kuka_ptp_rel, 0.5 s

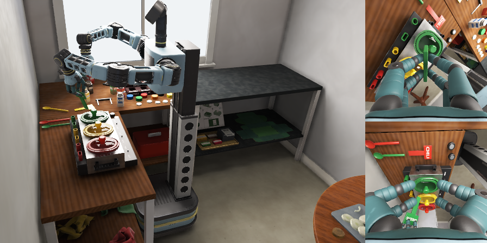R joints 110 63 -103 115 -70 79 49, 431 -196 283, 0 27 -96, -100 0 0, 33, tips 19 -25 109, 19 25 110, -19 25 109, -19 -25 109. L joints 98 17 -91 66 -64 93 -89, 503 24 292, -25 -22 -94, -72 -61 34, 1, tips 19 8 130, 19 -10 131, -19 -10 130, -19 8 130. Torso joints 752. Base. Camera 576 1622 1013, -34 -80 -49, -93 35 6

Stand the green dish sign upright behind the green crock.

R: PTP_REL {A1 3.11, A2 4.75, A3 -3.57, A4 1.32, A5 -6.14, A6 7.28, A7 -3.37}
R: GRIP(33.5)
L: PTP_REL {A1 0.85, A2 -5.22, A3 -3.22, A4 -0.73, A5 -11.80, A6 -3.96, A7 -25.72}
L: GRIP(0.0)
L: SET_thumb({thumb_x 0.0, thumb_y 0.0, thumb_z 1.7})
SET_torso({t1 1.6})
